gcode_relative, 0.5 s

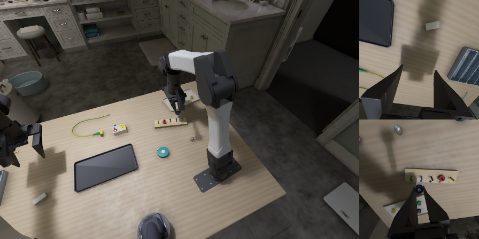R 373 -288 78, 2 0 -100, 12 99 1, 19. L 398 294 105, -3 2 -100, 4 100 2, 75. Camera -93 -38 641, 56 -32 -76, -49 -87 0

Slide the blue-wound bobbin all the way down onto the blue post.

T1 G91 G1 X-8.1 Y4.7 Z-8.3 A-0.1 B-0.4 C-0.3 S14.1
